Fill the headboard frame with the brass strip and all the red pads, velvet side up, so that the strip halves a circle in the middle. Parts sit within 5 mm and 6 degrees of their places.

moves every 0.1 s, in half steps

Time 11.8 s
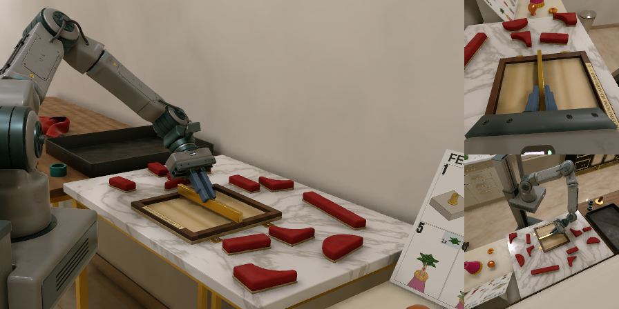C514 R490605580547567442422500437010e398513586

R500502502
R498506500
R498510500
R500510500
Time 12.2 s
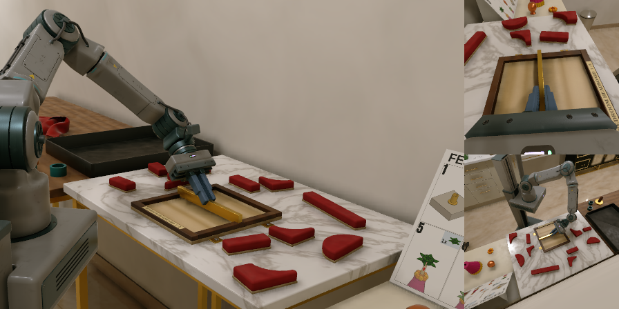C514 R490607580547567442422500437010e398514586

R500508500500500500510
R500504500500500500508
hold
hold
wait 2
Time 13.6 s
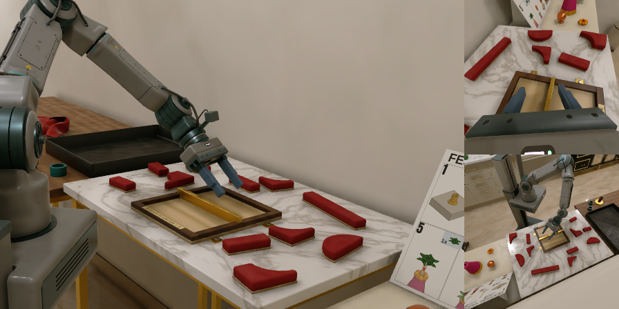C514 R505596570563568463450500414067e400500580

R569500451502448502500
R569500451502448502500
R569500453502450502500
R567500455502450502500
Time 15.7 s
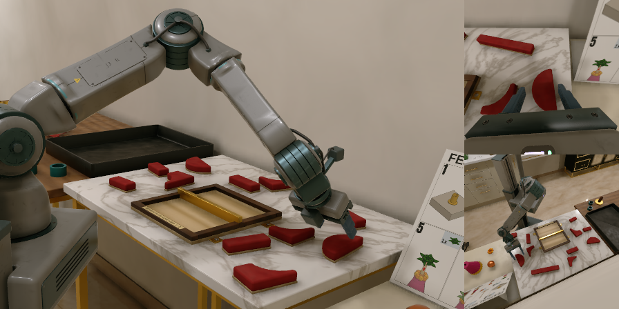C514 R557601533545573551575500434067e473509547

R509510508
R516522513498500498500
R516528513
R508524510
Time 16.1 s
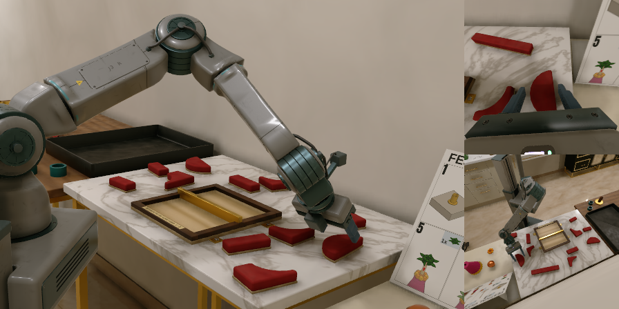C514 R560605535546573551575499434067e474513548

R505516505
R504508503
R502504500
R500502500500500500485
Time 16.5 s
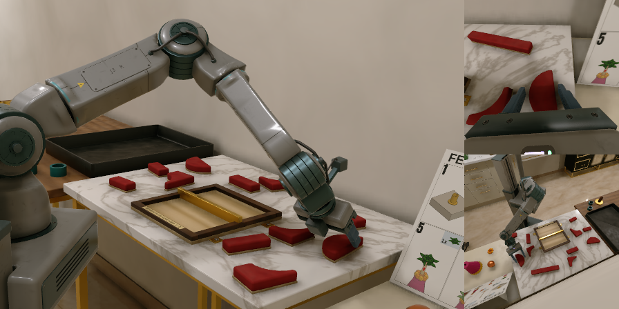C514 R561607535546573551575499434067e475514548

hold
hold
hold
R500498500
R500486500
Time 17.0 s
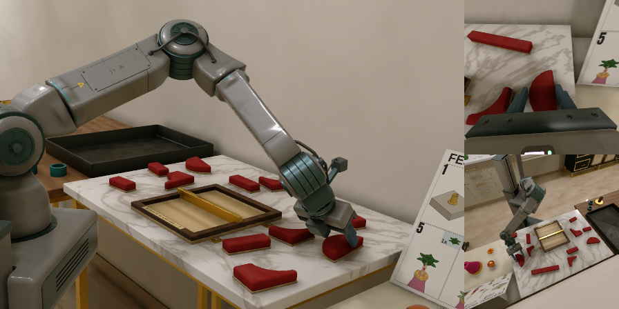C514 R561607535546573551575499434056e475514548

R498470502
R488448508500508500500
R479436519500518500500
R462446534500530500500e425444548
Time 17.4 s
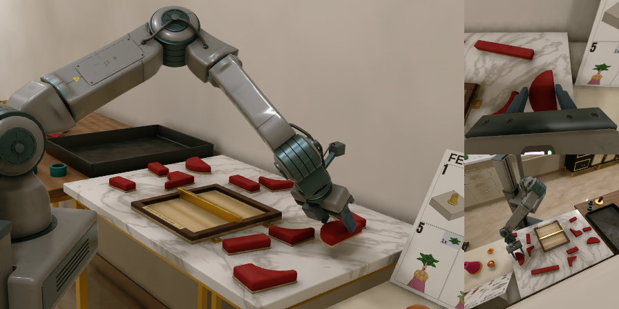C514 R558598537549573548571499429056e469507550

R450468544500542500500
R441488551500548500500
R439496548500550500500
R439498548500550500500
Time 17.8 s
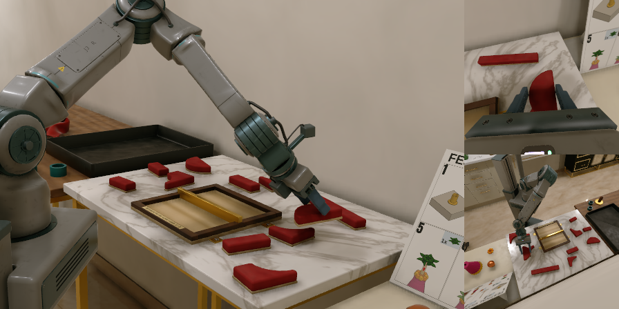C514 R547594547562573531545500410056e449498562

R439500548500550500500
R439500550500550500500
R439500550498550500500
R437500550498550500500
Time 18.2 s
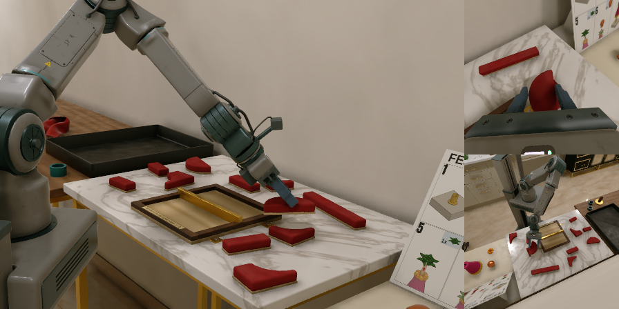C514 R534594557568573507510500400056e429494570

R437500550500550500500
R437500550500550500500
R437500550500552500500
R435502550500552500500
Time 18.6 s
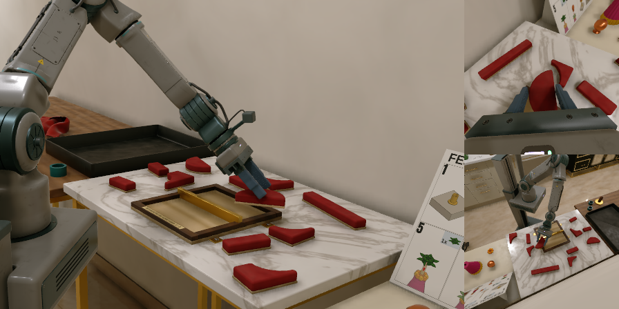C514 R520594568566573482473501404056e418491571

R432502551500552500500
R432506551498552500500
R432510551498552500500
R437516546500548500500
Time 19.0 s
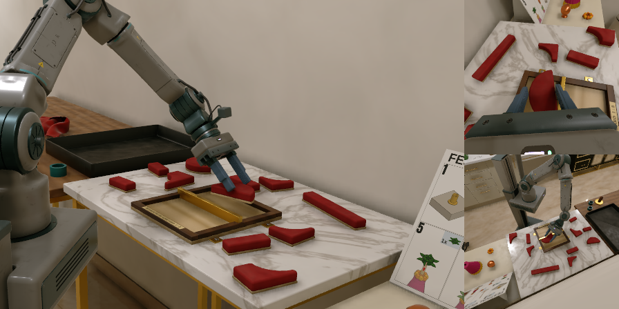C514 R506595579555572459440501420056e414495575

R447516538500540500500
R463512526500528500500
R479510517500518500500
R491506507
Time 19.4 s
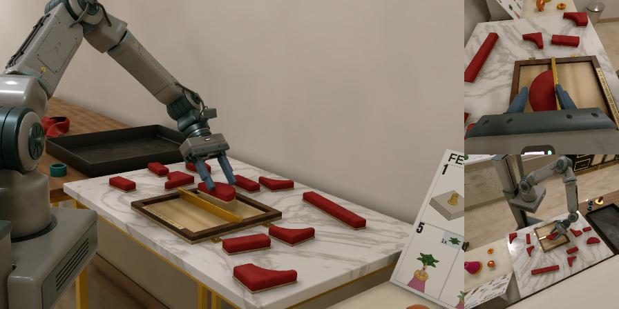C514 R497598585545573448423501436056e413501579

hold
hold
hold
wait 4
R502508500e499510506
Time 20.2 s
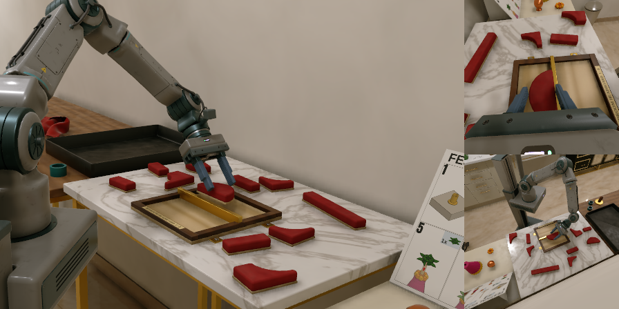C514 R497598585544573447423501436056e414501579

R502516502e500516510
R500520502e500516510
R496518497
R496516497
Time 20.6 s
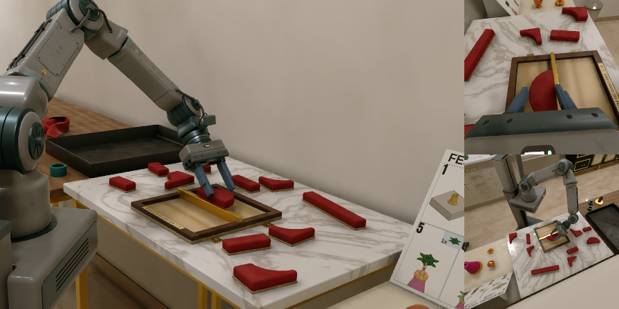C514 R497602585544573447423501436056e413504581

R498512500
R500508500500502500500
R500506498500502500510
R500502500500500500508
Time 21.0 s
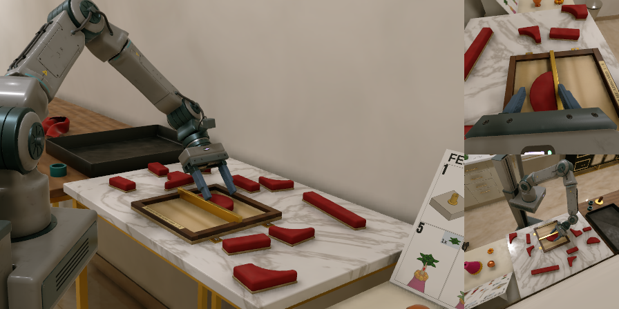C514 R497604585544573447422501437064e414505581

hold
R500500500
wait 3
R500488498
R502474490500500500540
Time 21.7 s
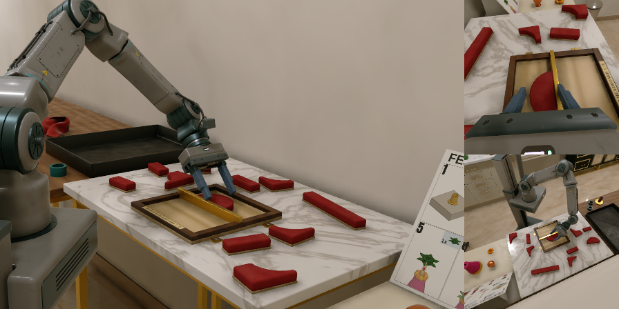C514 R497603585544572447423501437064e414505581

R508462467500502500540
R517460438500504500531
R525470411500506502500
R529484393500506502500
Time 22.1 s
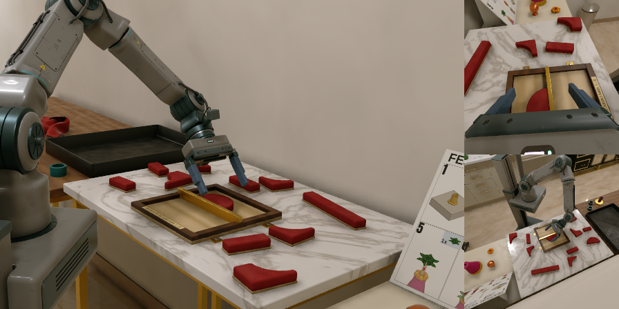C514 R500596574542573446421500439109e415497576

R530494385500506500500
R530498385500506500500e523482482
R530498385500506500500
R530500387500506500500
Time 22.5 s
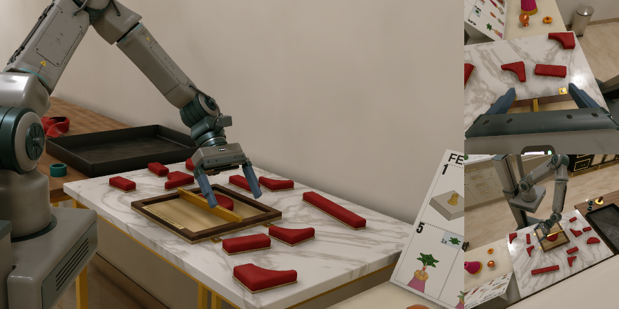C514 R507596550540573444419500442109e420492571

R530500385500506500500
R530500385500506502500
R530498385500508500500
R530500387500506500500
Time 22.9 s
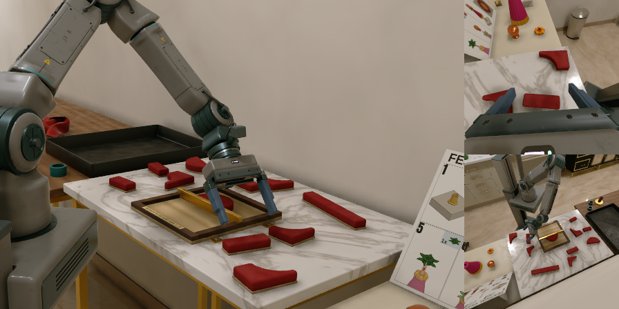C514 R513596525537573443416500446109e430490566

R530506387500506500500
R529512389500506500500
R527518401500506500500
R521522416500504500500
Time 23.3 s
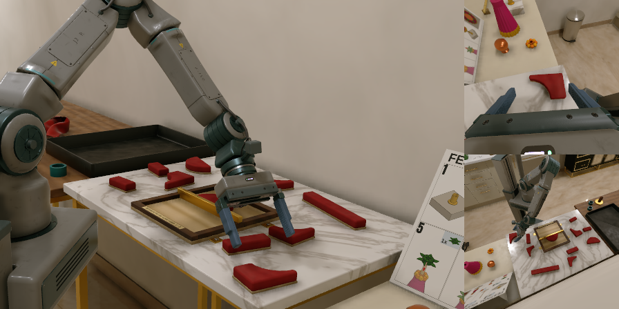C514 R519598503534573441414500450109e443491561

R514520442
R508516467500502500500
R502508488
hold
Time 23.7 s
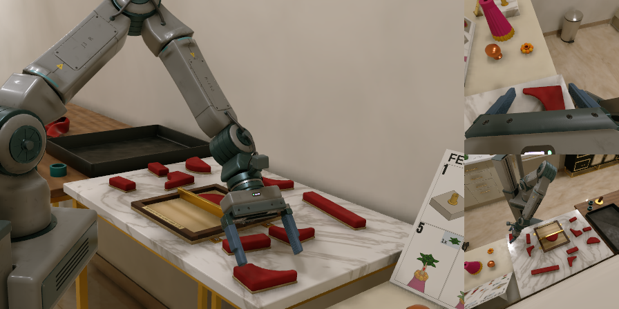C514 R521601494533573441413500451109e449495559

hold
hold
hold
R506512491
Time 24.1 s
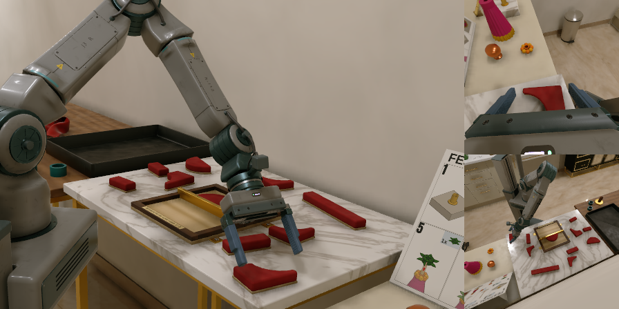C514 R521601494533573441413500451109e449495560

R511524484
R511528484
R506524487
R503516492
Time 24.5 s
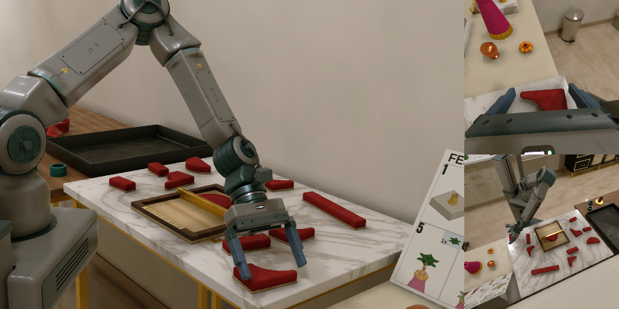C514 R523607491533573441413500451109e454499560

R503510496
hold
R500500500500500500485
hold
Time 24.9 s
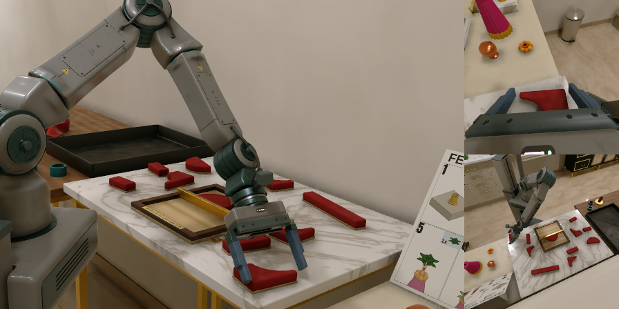C514 R523608491533573441413500451098e454500560

hold
hold
R500498500
R500488500
R500472502500498500500
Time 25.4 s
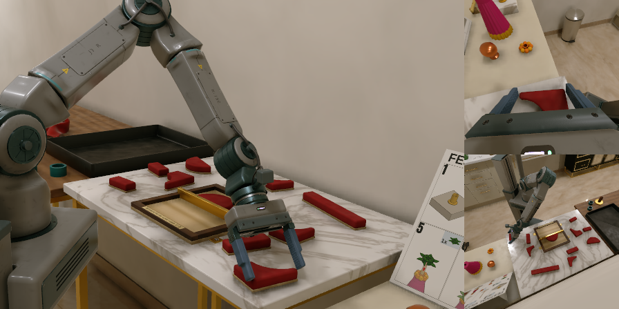C514 R523606491533573441413500451098e454500560

R498450512500490500500
R496436524500480500500
R490442545500464500500
R488460559498452500500
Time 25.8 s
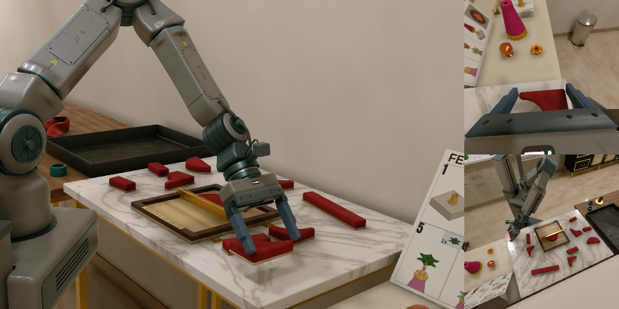C514 R522595497544573448424500435098e444490558

R488478569498446500500
R488490571500446500500
R486498569500444500500e445514537
R484500568500444500500e451518534
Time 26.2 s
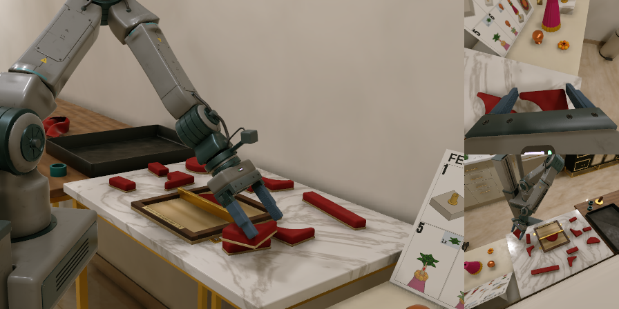C514 R519593512561573469456499410098e431490566

R484500568500444500500
R484500570500444500500
R484502570500444500500
R484502570502444500500
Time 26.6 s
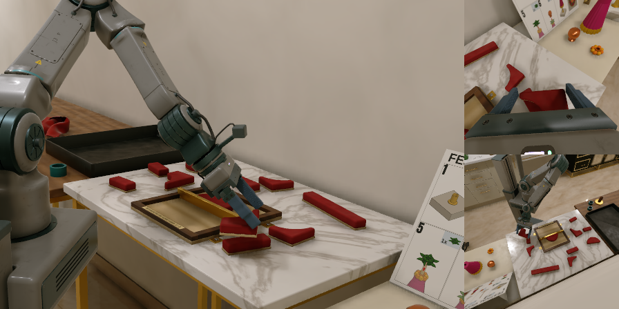C514 R516593527568573496495499400098e423494572

R484500568502444500500
R482500568500444502500
R482500570500444500500
R482500568502444500500
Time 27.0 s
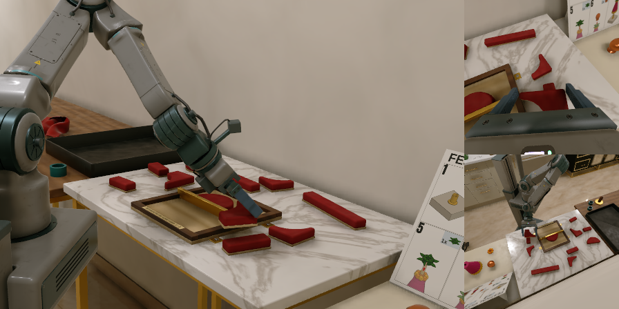C514 R512593541564573523535499406098e422495573

R480500568502444500500
R480500568500444502500
R478500569500444502500
R478502567500444500500
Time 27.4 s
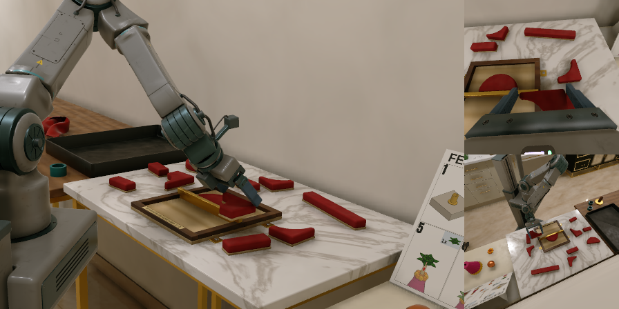C514 R508593556549573547569499428098e425494571

R478500567502444500500
R476500567502444500500
R476500567500444502500e518510503
R477500565500446500500e515514507
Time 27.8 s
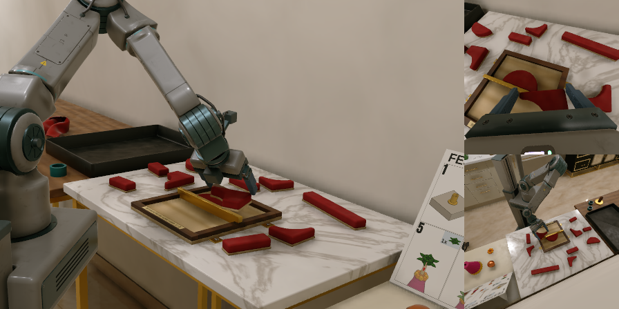C514 R503593570527573562592499461098e429495571

R477502565500446500500e515516505
R477502565502444500500e517516505
R475504565500444502500e517520507
R475506563500446502500e517522509
